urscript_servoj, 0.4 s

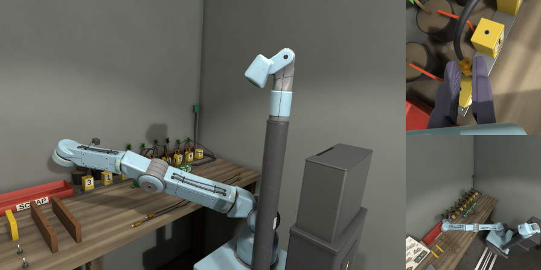R joints -46 68 -29 20 -66 113 -128, 683 345 112, 49 -66 -57, -82 -57 -4, 13. Torso joints 327. Base. Camera -342 725 510, 68 -69 -23, -70 -71 5
servoj([-0.8075, 1.1802, -0.5089, 0.3541, -1.1450, 1.9737, -2.2299])
rq_move(209)
set_torso([0.327])
set_base([0.000, 0.000, 0.0000])

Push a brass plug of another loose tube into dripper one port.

servoj([-0.7804, 1.1727, -0.5148, 0.4493, -1.1569, 1.8380, -2.1767])
rq_move(255)
set_base([0.000, 0.000, 0.0003])
